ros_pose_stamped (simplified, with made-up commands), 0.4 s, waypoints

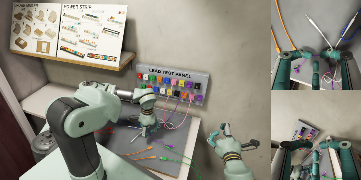R 556 -159 206, 88 45 -12, -11 -6 -99, 20, tips 0 -18 132, 15 9 133, -16 9 132. L 489 170 52, 0 0 -100, 26 96 0, 23, tips 0 19 132, 17 -10 132, -17 -10 132. Base. Camera -78 -221 799, 65 52 -56, 60 -80 -6
right_pose: {position: {x: 0.5563, y: -0.1586, z: 0.2063}, orientation: {x: -0.641, y: 0.389, z: -0.345, w: 0.564}}
right_gripper: {position: 0.0199}
right_thumb: {thumb_x: 0.0000, thumb_y: -0.0181, thumb_z: 0.1324}
right_index: {index_x: 0.0151, index_y: 0.0086, index_z: 0.1325}
right_middle: {middle_x: -0.0159, middle_y: 0.0091, middle_z: 0.1324}
left_pose: {position: {x: 0.4893, y: 0.1697, z: 0.0517}, orientation: {x: -0.133, y: -0.991, z: 0.001, w: 0.001}}
left_gripper: {position: 0.0227}
left_thumb: {thumb_x: 0.0000, thumb_y: 0.0195, thumb_z: 0.1323}
left_index: {index_x: 0.0166, index_y: -0.0096, index_z: 0.1323}
left_middle: {middle_x: -0.0167, middle_y: -0.0099, middle_z: 0.1324}
base: {forward: 0.0000, left: 0.0000, turn_left: 0.000}

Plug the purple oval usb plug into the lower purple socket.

right_pose: {position: {x: 0.5563, y: -0.1591, z: 0.2062}, orientation: {x: -0.641, y: 0.389, z: -0.345, w: 0.565}}
right_gripper: {position: 0.0201}
right_thumb: {thumb_x: 0.0000, thumb_y: -0.0186, thumb_z: 0.1325}
right_index: {index_x: 0.0152, index_y: 0.0087, index_z: 0.1325}
right_middle: {middle_x: -0.0160, middle_y: 0.0092, middle_z: 0.1323}
left_pose: {position: {x: 0.4941, y: 0.1458, z: 0.0869}, orientation: {x: -0.133, y: -0.991, z: 0.002, w: 0.001}}
left_gripper: {position: 0.0229}
left_thumb: {thumb_x: 0.0000, thumb_y: 0.0195, thumb_z: 0.1322}
left_index: {index_x: 0.0167, index_y: -0.0093, index_z: 0.1327}
left_middle: {middle_x: -0.0174, middle_y: -0.0100, middle_z: 0.1324}
